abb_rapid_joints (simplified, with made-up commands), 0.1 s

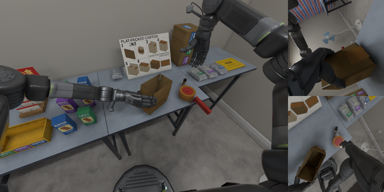R joints 108 39 -89 62 101 -106 86, 544 -263 1099, -33 58 -75, 37 -65 -67, 96, tips 15 -36 106, 21 130 107, 4 130 108, -12 130 104, -31 125 84. L joints 98 25 -129 93 -141 -33 144, 476 -70 924, 56 -76 -32, 80 60 0, 96, tips 14 13 122, 21 -105 124, 3 -101 126, -13 -101 122, -28 -103 103. Torso joints 285. Base. Head -6 46. Camera 96 -10 1373, 66 -7 -75, -11 -99 0
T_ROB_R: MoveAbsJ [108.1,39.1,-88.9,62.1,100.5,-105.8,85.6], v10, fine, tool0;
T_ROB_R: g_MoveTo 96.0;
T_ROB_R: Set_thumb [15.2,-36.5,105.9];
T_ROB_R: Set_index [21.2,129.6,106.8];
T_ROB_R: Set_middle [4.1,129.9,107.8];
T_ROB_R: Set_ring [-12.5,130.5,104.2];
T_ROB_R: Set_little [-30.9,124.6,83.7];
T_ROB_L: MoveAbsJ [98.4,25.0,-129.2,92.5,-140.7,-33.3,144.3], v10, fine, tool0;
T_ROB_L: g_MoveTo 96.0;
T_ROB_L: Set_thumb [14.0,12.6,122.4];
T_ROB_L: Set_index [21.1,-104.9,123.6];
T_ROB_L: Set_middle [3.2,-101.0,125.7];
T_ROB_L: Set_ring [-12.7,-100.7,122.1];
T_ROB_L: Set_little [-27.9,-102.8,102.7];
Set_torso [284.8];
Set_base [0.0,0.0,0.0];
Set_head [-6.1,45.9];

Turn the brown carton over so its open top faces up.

T_ROB_R: MoveAbsJ [108.1,39.1,-88.9,62.2,100.5,-105.8,85.6], v10, fine, tool0;
T_ROB_R: Set_thumb [14.6,-36.8,105.8];
T_ROB_R: Set_index [21.3,129.8,106.7];
T_ROB_R: Set_middle [4.1,130.1,107.7];
T_ROB_R: Set_ring [-12.4,130.4,104.6];
T_ROB_R: Set_little [-30.5,125.0,83.4];
T_ROB_L: MoveAbsJ [97.8,24.6,-129.9,92.0,-140.7,-33.3,144.3], v80, fine, tool0;
T_ROB_L: g_MoveTo 85.2;
T_ROB_L: Set_thumb [13.0,4.2,124.3];
T_ROB_L: Set_index [21.1,-102.2,124.5];
T_ROB_L: Set_middle [4.0,-95.0,125.2];
T_ROB_L: Set_ring [-12.2,-98.1,122.2];
T_ROB_L: Set_little [-28.6,-105.9,101.3];
Set_base [0.0,0.1,0.0];
